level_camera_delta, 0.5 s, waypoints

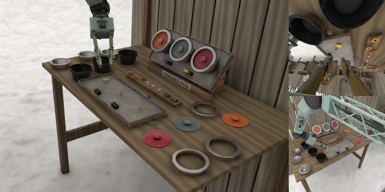R -164 565 1427, 17 62 -77, 98 0 22, 37. Base. Camera 679, 2 46 89, 100 -5 0

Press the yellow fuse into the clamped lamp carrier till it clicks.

R499570503500499500500 B500500500
